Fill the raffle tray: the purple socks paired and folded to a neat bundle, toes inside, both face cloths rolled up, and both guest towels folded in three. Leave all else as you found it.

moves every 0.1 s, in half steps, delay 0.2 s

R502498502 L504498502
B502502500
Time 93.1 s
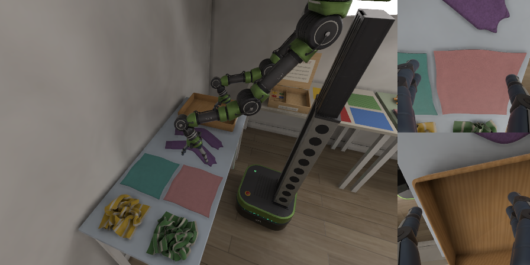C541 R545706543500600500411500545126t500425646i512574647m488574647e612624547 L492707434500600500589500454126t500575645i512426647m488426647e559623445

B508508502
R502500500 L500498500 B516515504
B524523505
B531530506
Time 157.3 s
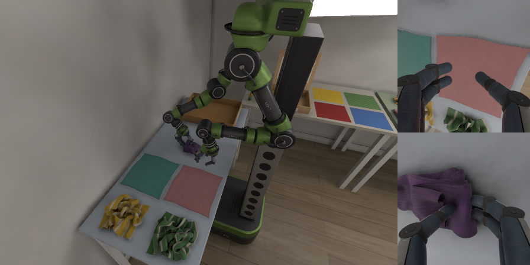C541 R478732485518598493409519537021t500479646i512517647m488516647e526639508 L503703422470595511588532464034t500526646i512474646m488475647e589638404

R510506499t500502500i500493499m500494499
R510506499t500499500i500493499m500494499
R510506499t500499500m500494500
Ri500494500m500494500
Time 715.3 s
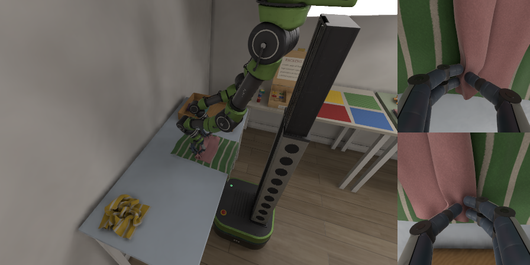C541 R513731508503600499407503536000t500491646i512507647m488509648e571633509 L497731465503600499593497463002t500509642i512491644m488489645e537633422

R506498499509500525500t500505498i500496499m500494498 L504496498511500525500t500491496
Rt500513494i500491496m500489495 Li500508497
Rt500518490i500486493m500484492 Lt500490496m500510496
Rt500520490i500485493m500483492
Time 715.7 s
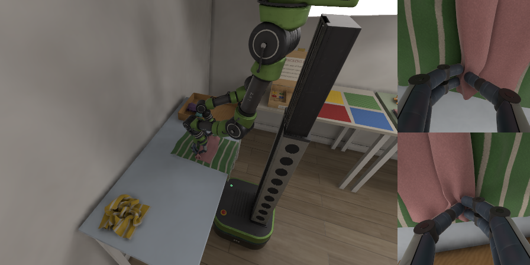C541 R514730507488599505408487536000t500493647i512504648m488506648e583635508 L498730464488599505592513464002t500509642i512491645m488489646e545635415

hold
hold
Rt500515492 L504498500
hold
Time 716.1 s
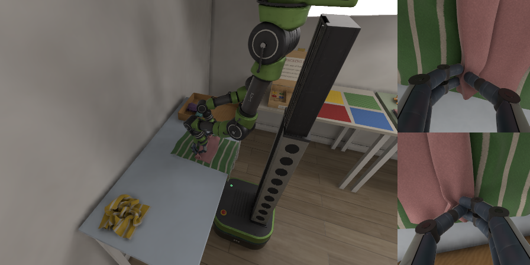C541 R514730507487599505408487536000t500497645i512502647m488504647e583635508 L497730464488599505592514463002t500509643i512490645m488489646e546635415

hold
hold
R502496498508502515500 L504496500504500516500
R506492495514502531500 L506490497510500531500
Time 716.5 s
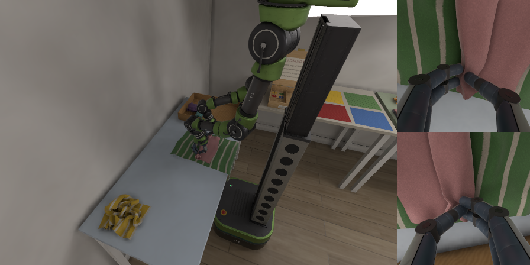C541 R514730507487599505408487536000t500497645i512502647m488503647e583635508 L498730464487599505592514463002t500509643i512490645m488488646e546635415

R509486495517502540500 L509486495515500541500
R512482497517500544500 L509482495517500544500
R510480497517500546500 L509480495517500544500
R508480499517500546500 L506480497517500544500
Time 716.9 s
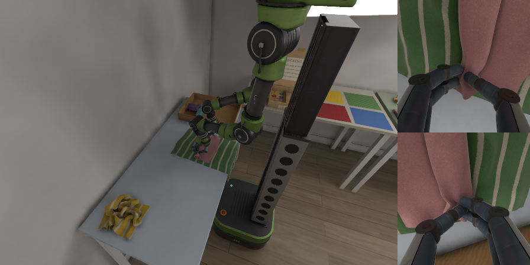C541 R515728507469594513413466535000t500498645i512502647m488502647e596636508 L498728464468594512587534465001t500508642i512490645m488489646e556636406

R506482499517500544500 L504482498517500544500
R506484499517500544500 L504484496519500544500
R506486499517500544500 L506486495519500544500
R508486497517498544500 L507486495519502544500i500509496
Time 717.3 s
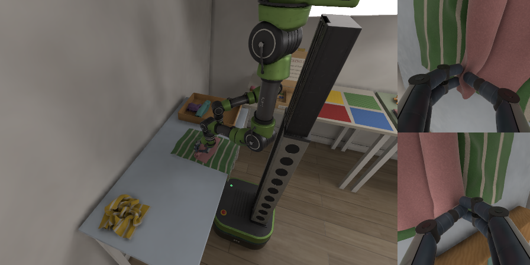C541 R515725507446581523425441530000t500498645i512502647m488502647e611635510 L498725464445581521575558470001t500508642i512490645m488488646e564636395

R508486497515498543500t500497501i500502500m500502500 L507486495517502542500
R506486497515498541500 L508488497517502540500
R506490499512500537500 L506490497514500537500
R504492500512500531500t500501500m500499499 L504492498512500531500
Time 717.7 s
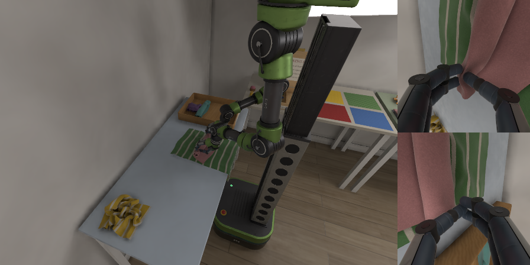C541 R515722507428562530442422523000t500495645i512504647m488504647e619634514 L499722463427563528558578477001t500508642i512490645m488489646e567634386

R502496500506500521500t500501500m500499499 L502496498508500519500
R502498500
L500498500502500504500
hold
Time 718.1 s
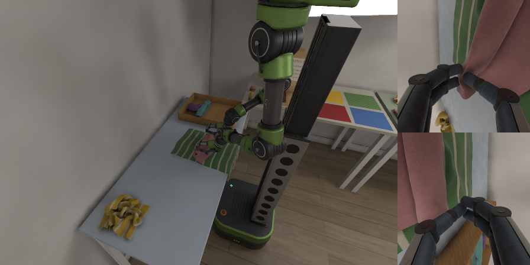C541 R516721507420550533454413519000t500496646i512504647m488504647e622633517 L499721463420551531547586481001t500507642i512490645m488489646e567633382

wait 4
R500500500
R498502500
L502500500
R500500500
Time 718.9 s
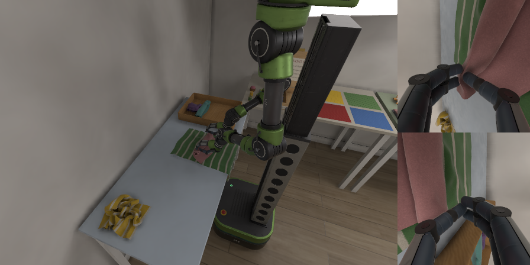C541 R516721507419549533454413519000t500496646i512504647m488504647e621633517 L499721463419550532546587482001t500507642i512490645m488489646e567633382

hold
hold
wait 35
R499496494496500486500t500499500m500500499 L498502498495500491500
R497494490491498473500t500493500i500506500m500506500 L498504496492500479500
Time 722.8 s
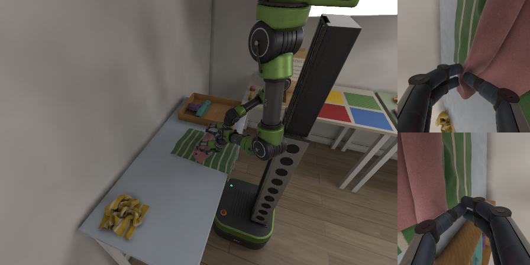C541 R515721507419549533454413519000t500496646i512504647m488504647e621633516 L499721463419550532546587482001t500507642i512490645m488489646e567633382

R495492491486498463500t500483500i500515500m500515500 L496508498488500467500
R497496494483500458500t500478500i500520500m500520500 L498510498485500459500
R498498496483500456500i500517500m500517500 L498512500483500456500
R498500498483500456500i500511500 L498512502483500456500
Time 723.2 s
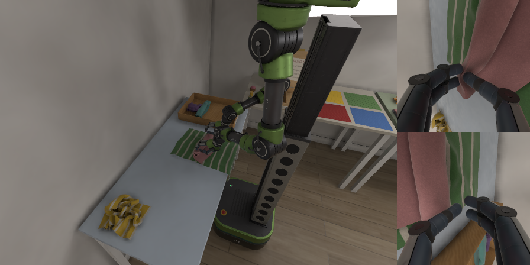C541 R515721506430565528439424524018t500481646i512516647m488517647e619634513 L499723463428564528559577476001t500508642i512490645m488489646e568634386

R498502500483500456500 L498512504483500456500m500510496
R498502500483500456500 L498512502483500456500
R498504500483500456500 L498512500483500456500i500509497
R496504500483500456500 L498512500483500456500
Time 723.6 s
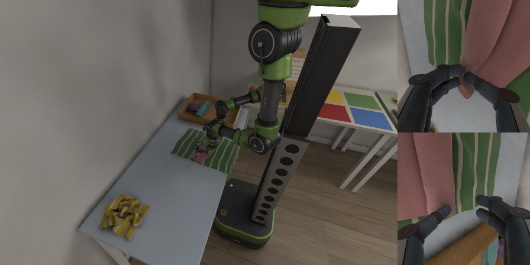C541 R515722506449584520422445530037t500472645i512527647m488527647e610635509 L499725463448583520577556469001t500508643i512491645m488489645e564636395

R496506502483502456500 L498512500485500459500
R496506502483502456500 L500510502486500463500t500490495m500510496
R496506500483500456500 L500508500488500469500
R496504500483500456500 L502506500489500475500
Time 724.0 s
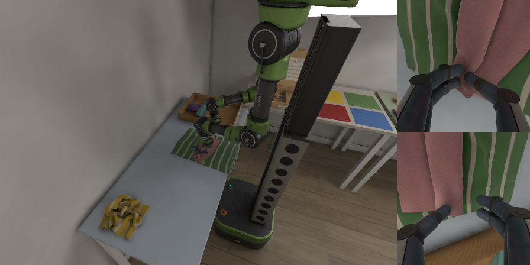C541 R515723506473596511411471535038t500472645i512527647m488527647e596636508 L499728463469594512588533465001t500509643i512492645m488490645e556636405

R496504502485500457500 L502504500
R496504502486500461500 L502502500495500493500i500508497
R498504502491500473500
R500500500494500487500
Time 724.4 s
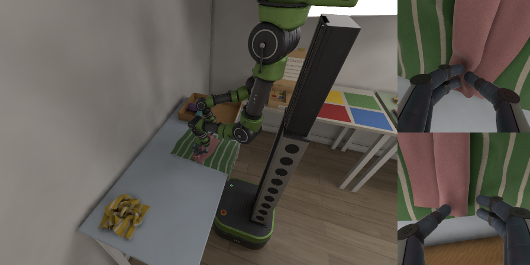C541 R515724506497600501407497537038t500472645i512527647m488527647e580635508 L499729463480598508591521464001t500509643i512492645m488491645e551636410

hold
hold
hold
hold
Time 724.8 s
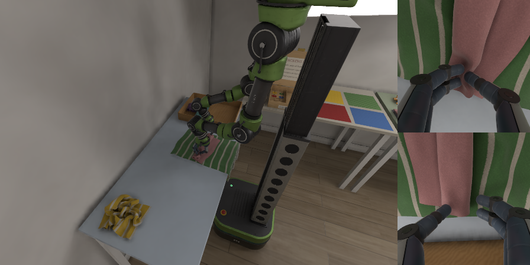C541 R515725506503600499407504537038t500472645i512527647m488527647e575634509 L499729463480598507591521464001t500509643i512492645m488491645e551636410

R498512500497500490500t500502500i500498500m500498500
R498522500492502479500t500507498i500494498m500494498
R496528500491502477500t500503499i500497499m500497499
R498528500492500479500t500508498i500494499m500494499
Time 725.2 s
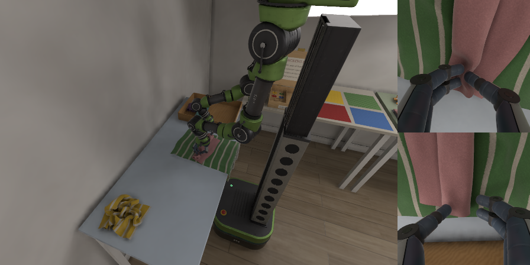C541 R515726506508600497407509537033t500475645i512525646m488525646e570633509 L499729463480598507591521464001t500509643i512492645m488491645e551636410

R498528500494500485500t500498501i500501501m500501501
R500524500494500487500m500502501
hold
hold
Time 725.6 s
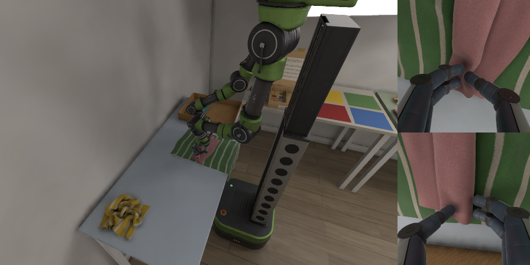C541 R514732506519598493409521536029t500476645i512523646m488523646e555627511 L499729463480598507591521464001t500509643i512492645m488491645e551636410

hold
Rt500499500
Rt500499501
Rt500499501
hold
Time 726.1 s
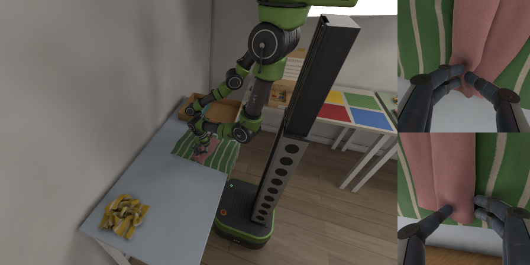C541 R514732506521597492410522536033t500474646i512524647m488524646e552625512 L499729463480598507591521464001t500509643i512492645m488491645e551636410

Rt500505500i500495500m500495500
R504500500498500496500t500506499
R508500497497500494500t500506499i500495500
R508500497495500493500t500506500i500495500m500495500
R510498497497500492500i500495500
R510498497497500494500t500505500i500495500m500495500
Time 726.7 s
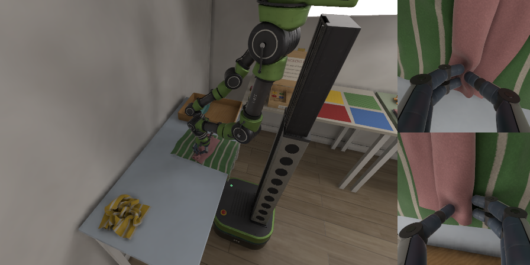C541 R515732506523597491410525536023t500479645i512520647m488520646e548623512 L499729463480598507591521464001t500509643i512492645m488491645e551636410

R510496497t500506500i500495500m500495500
R510496497500500502500t500506500i500494500m500495500
R512496497503500510500t500506499i500494499m500495500
R515494494508500521500t500507499i500493499m500495500
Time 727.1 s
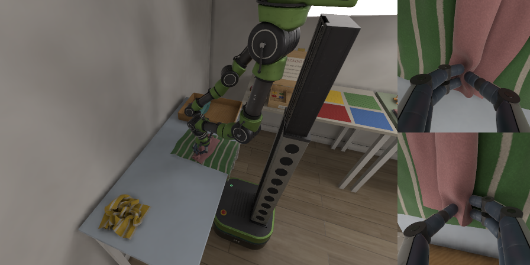C541 R516732506526596489411528536014t500484646i512516647m488514647e547622512 L499729463480598507591521464001t500509643i512492645m488491645e551636410

R517492494514500531500t500507499i500493499m500494500
R517492494516500536500t500502499i500493499m500494499
R514494496514500539500i500493499m500493499
R510496497512500531500i500493499m500492499
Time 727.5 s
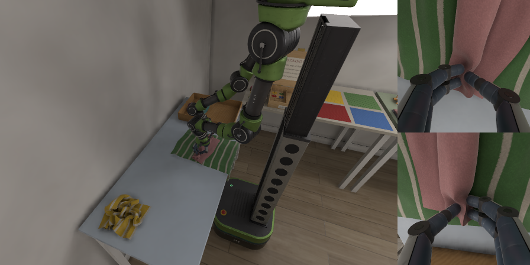C541 R517731505514599494408515537007t500487647i512512647m488511648e568632509 L499729463480598507591521464001t500509643i512492645m488491645e551636410

R506496499509500523500i500493499m500493499
Ri500492499m500492499
Rt500503499i500492499
Rt500505499i500495498m500495498
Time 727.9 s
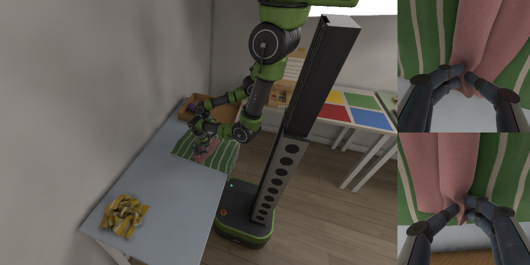C541 R518731505497600501407497537006t500485646i512508648m488507648e581635508 L499729463480598507591521464001t500509643i512492645m488491645e551636410

Rt500512495i500491495m500491495
Rt500519492i500486493m500486493 Lt500489495
Rt500520491i500484492m500484492
Ri500485493
hold
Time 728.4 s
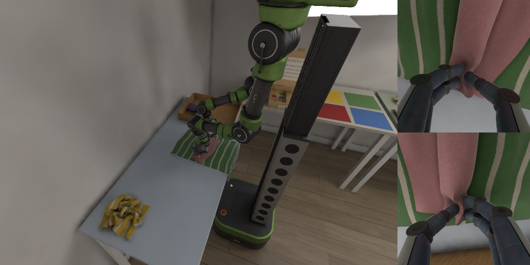C541 R518730505496600502407495537002t500486646i512506647m488504648e581635508 L499729463480598507591521464001t500509643i512492645m488491645e551636410

R502498500503500506500
R504494498506500513500 L502498500502500500500
R506492497508500519500
R508490497509498523500 L502498498
R508488497511498529500 L502496498503500508500
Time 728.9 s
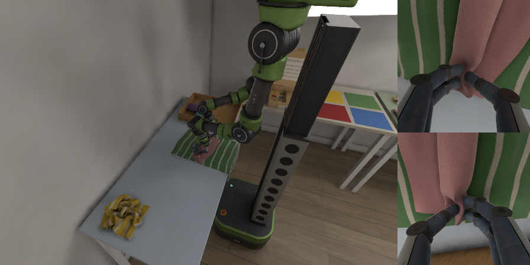C541 R518730505490599504408489537002t500486646i512506647m488504648e586636508 L499729463481598508591521464001t500509643i512492645m488491645e551636410

R508486497512500535500 L504492498508500521500
R508484497515500541500 L508488497514500533500
R508484497517500544500 L508484497517500540500
R508484497517500544500 L507482495517500544500
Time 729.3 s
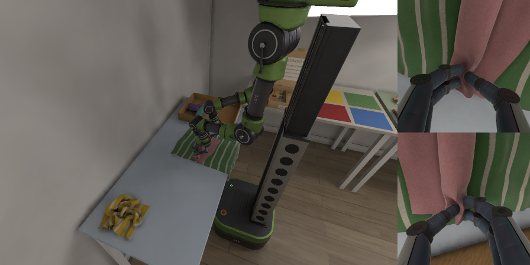C541 R519728505472595511411469535002t500486646i512506648m488505648e599636508 L499728463471595512588531465001t500509643i512492645m488491645e556636406

R508484499517500544500 L507484495517500544500
R508484499517500544500 L506484497517500544500
R508486499517500546500 L506486497517500544500
R506488499517500546500 L506488497519500544500i500509496
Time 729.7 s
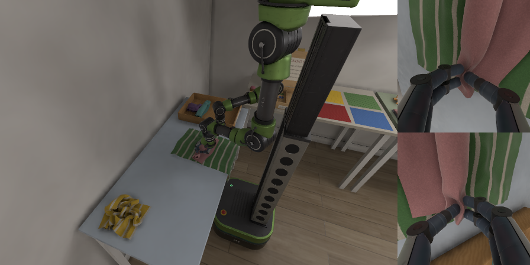C541 R519725505449583521423445530002t500487645i512507648m488505648e612635510 L499725462448583520577555469000t500508643i512492645m488490645e565636395

R506490499515500545500 L506490497519500544500
R506492497515498545500 L506492497519500544500
R508494497517498544500 L506494495517500544500
R506496497514498537500 L506496497514502537500
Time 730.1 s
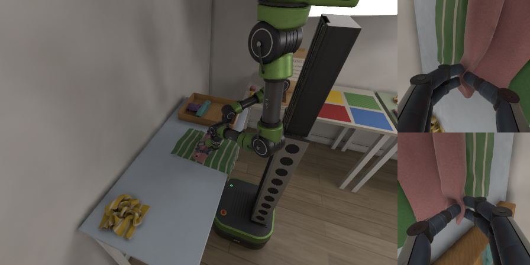C541 R519723505429564529440424524001t500488645i512507648m488505648e621633515 L499723462429565528560576476000t500508643i512492645m488490646e568634385

R504496498507500523500 L504496500511502523500
hold
R502500500500500504500
hold
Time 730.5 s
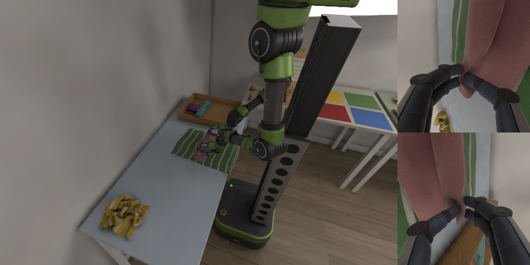C541 R520722504420550532453414519001t500488645i512507648m488505648e623632519 L500722462420550532547586482000t500508642i512491645m488490646e567633381

hold
R496496502496500484500 L496498500492500487500
R493494505491500471500 L492498503487498471500
R487494506485500459500 L487496508484498462500
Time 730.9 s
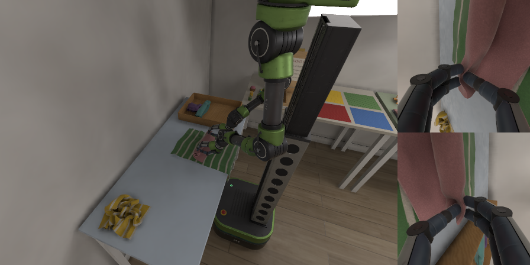C541 R520722505420552532452414519001t500488645i512507648m488505648e623632519 L500722462421552532548586481000t500508642i512491645m488490646e568633381

R484496504483500458500 L487498508483500458500
R482498504483500456500 L483498508483500456500
R483500506483500456500 L483500508483500456500
R481502506483500456500 L481500508483500456500
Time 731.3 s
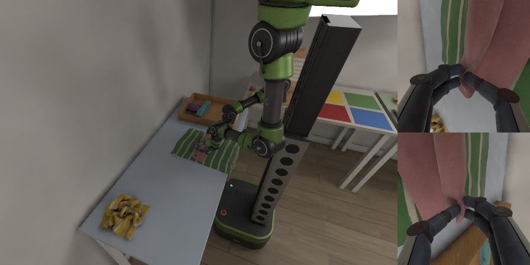C541 R518722505435572526433430526002t500487645i512507648m488505648e618634513 L498722463435572525566570473000t500508643i512492645m488490645e567634389

R481502508483500456500 L481500508483500456500
R479502508483500456500 L479502508483500456500
R479504508483500456500 L479504508483500456500
R477506509483500456500 L477506509483500456500
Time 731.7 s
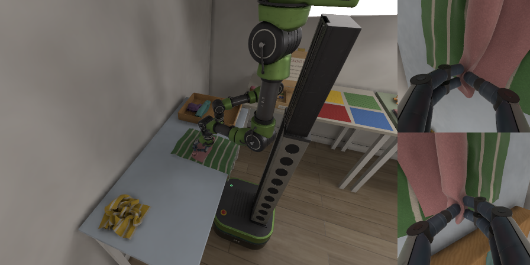C541 R515723507456588517418453532001t500487645i512506648m488505648e606636509 L495723464456588517582547467000t500508643i512492645m488491645e560636401

R477506509483500458500 L477506509483500456500
R477506509485500459500 L477508509483500460500t500489495
R479506508488500465500 L479506508486498465500
R485504506491500477500 L487504506489498477500
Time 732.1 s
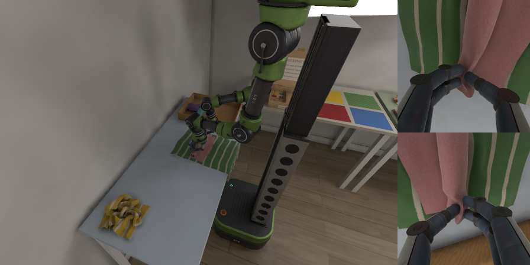C541 R511724508480598508409478535001t500487645i512506647m488504648e588636508 L491725465480598508591522464000t500509643i512492645m488491645e547636414

L494500503
L500498500498500496500
R504498498500500498500
hold
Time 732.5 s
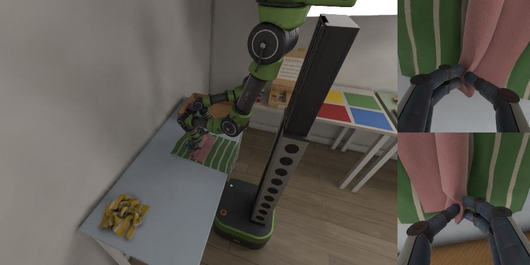C541 R509725509490599504407489536001t500487646i512506647m488504648e579635509 L489725466490599503593511464000t500509643i512492645m488492645e540634419

hold
L500500500
R496500502500502498500 L498502500500500498500
R491502505497502494500 L494502503499500494500
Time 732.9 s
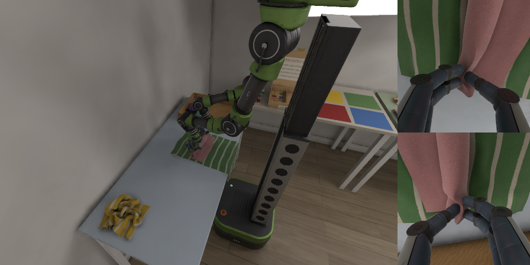C541 R510725508490599504407490536001t500487646i512506647m488504648e578635509 L490725466490599503593511464000t500509643i512492645m488492645e539634419

R487504506495502493500 L490504503499500492500
R483506506495500493500 L487504506497502492500
R485506506 L487506506497500494500
R485506506 L489506505
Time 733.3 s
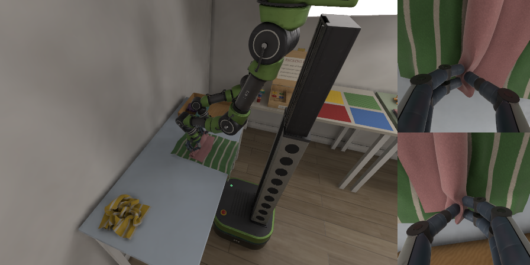C541 R508726509494600502407494537001t500487646i512506647m488504648e573633509 L488726467494600503593507463000t500509643i512492645m488492645e536633422

R489508505 L492508503
R492508503502500502500 L496508500502500502500
R496508502502500504500 L500508500
hold
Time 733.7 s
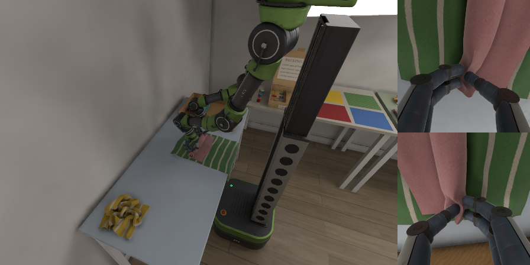C541 R505728510495600502407495537001t500487646i512506647m488504648e569632510 L486728468495600502593505463000t500509643i512492645m488492645e532631424

L502502500500500502500
hold
hold
hold
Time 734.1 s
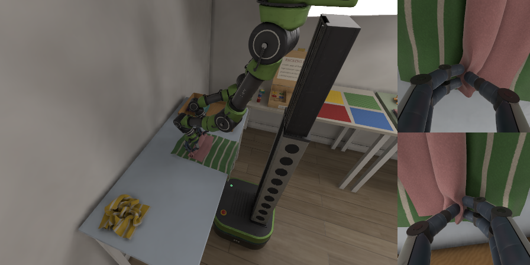C541 R505728511494600503407493537001t500487646i512506647m488504648e569632510 L486728468494600503593507463000t500509643i512492645m488492645e533631424

hold
hold
hold
L504498500
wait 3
R504498498m500486493 L502498498t500489495i500508497m500508497
R506498497t500508496i500496497m500496497 L504498496500502500500t500498498i500500499m500500499
R506498497498500498500t500491500i500515500m500516500 L504498496500502498500t500515502i500484502m500485502
